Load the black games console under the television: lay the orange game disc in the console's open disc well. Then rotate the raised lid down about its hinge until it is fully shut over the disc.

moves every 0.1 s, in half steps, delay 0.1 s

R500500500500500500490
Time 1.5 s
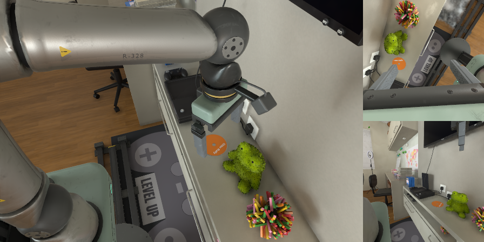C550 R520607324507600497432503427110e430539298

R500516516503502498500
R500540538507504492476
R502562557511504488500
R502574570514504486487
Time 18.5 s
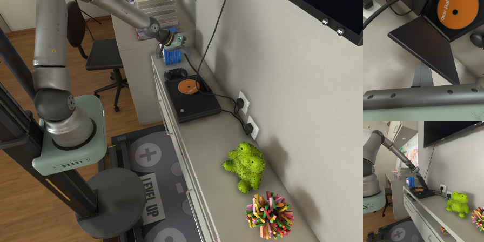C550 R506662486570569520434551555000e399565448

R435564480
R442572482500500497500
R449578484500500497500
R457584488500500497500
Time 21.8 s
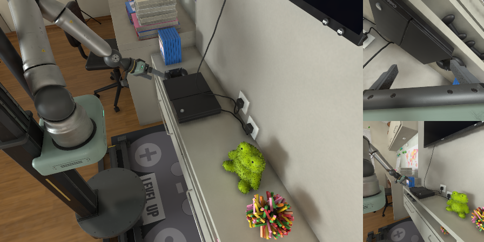C550 R466684474574564521437554556110e367576453

done
